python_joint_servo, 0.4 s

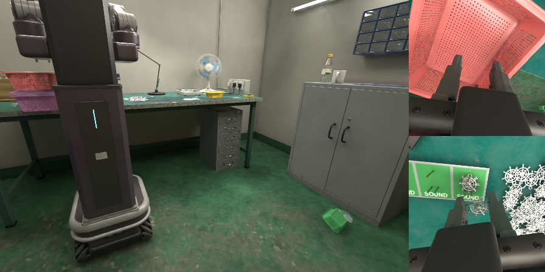R joints -10 63 8 86 0 22 -5, 498 -110 825, 2 0 -100, 27 -96 0, 34. L joints 11 8 22 126 0 25 0, 327 241 1014, -1 0 -100, 19 -98 0, 43. Torso joints 769. Base. Camera -1108 -64 963, 84 -43 -32, -45 -89 2
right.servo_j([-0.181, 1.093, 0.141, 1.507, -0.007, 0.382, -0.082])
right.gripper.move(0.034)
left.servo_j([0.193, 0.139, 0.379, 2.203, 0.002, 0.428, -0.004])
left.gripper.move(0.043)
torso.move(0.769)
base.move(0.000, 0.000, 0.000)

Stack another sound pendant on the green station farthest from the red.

right.servo_j([-0.213, 1.173, 0.111, 1.404, -0.010, 0.457, -0.145])
right.gripper.move(0.028)
left.servo_j([0.194, 0.139, 0.379, 2.204, 0.003, 0.428, -0.007])
